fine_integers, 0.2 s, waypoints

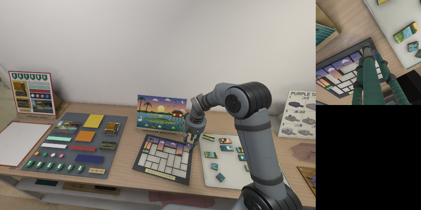R 499 44 66, -1 -1 -100, 13 -99 1, 40. Base. Camera 23 178 777, 73 8 -67, 11 -99 0
49929,4388,6637,31283,2014,-95,4039,0,0,0

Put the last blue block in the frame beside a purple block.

50206,5477,5551,30990,4975,-107,3743,1,-1,6
